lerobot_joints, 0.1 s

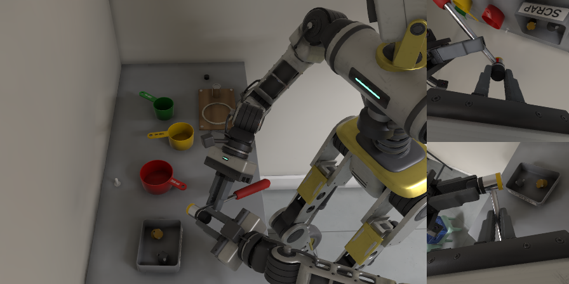R joints 26 16 -36 123 20 -85 -142, 465 -32 151, 62 39 -68, 29 -92 -26, 11. L joints 57 42 -71 95 -55 27 -45, 509 11 178, 28 -92 -27, 88 36 -30, 24. Torso joints 402. Base. Camera 749 478 991, -33 -59 -73, -88 48 0
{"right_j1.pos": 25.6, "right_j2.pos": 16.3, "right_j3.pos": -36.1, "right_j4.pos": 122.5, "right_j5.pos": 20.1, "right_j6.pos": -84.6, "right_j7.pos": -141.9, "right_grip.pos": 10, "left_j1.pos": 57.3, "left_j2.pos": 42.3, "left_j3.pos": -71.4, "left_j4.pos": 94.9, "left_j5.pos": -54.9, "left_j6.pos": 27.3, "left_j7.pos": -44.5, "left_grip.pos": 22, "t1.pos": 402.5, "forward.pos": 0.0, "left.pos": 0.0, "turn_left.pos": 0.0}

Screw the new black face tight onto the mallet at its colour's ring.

{"right_j1.pos": 25.6, "right_j2.pos": 16.4, "right_j3.pos": -36.1, "right_j4.pos": 122.8, "right_j5.pos": 19.9, "right_j6.pos": -84.6, "right_j7.pos": -141.8, "right_grip.pos": 0, "left_j1.pos": 53.4, "left_j2.pos": 41.3, "left_j3.pos": -65.8, "left_j4.pos": 95.0, "left_j5.pos": -61.2, "left_j6.pos": 30.2, "left_j7.pos": -67.4, "left_grip.pos": 0, "t1.pos": 402.6, "forward.pos": -0.2, "left.pos": 0.0, "turn_left.pos": 0.0}
